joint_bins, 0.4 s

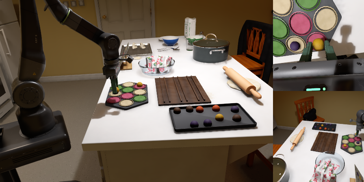R joints -5 22 107 0 51 36, 429 -32 78, 0 -1 -100, -50 -86 1, 30. Torso joints 441. Base. Camera 151 -953 503, 35 84 -42, 91 -42 -7

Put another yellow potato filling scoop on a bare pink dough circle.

120 129 137 128 117 136 69 128 128 128 128
